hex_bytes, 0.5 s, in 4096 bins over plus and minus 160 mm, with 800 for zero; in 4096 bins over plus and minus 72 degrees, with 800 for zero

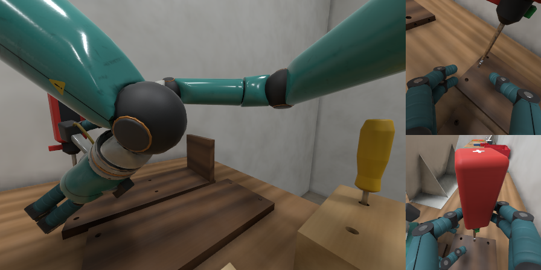R -251 24 260, -67 41 -62, -69 -4 72, 35, tips 0 -22 142, 12 29 148, -12 30 147. L -218 144 225, -71 60 37, 33 -18 93, 54, tips 0 36 145, 12 -35 147, -12 -35 147. Base. Camera 200, 0 14 99, 100 0 0

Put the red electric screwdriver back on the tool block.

88180C7CC800800800D79800800800800800800800800800800800800800800800920800800800800800800800800800800800800
